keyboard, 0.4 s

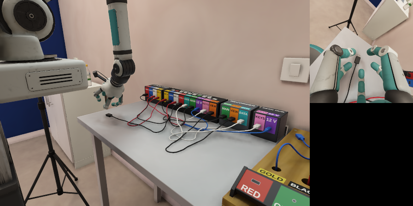R -243 252 890, -48 68 55, 86 22 47, 55, tips 0 -36 146, 34 -11 146, 21 29 146, -21 29 146, -33 -11 146. Base. Camera 350, -1 29 96, 100 3 0

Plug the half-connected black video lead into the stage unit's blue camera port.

> a6 f6 s5 q3
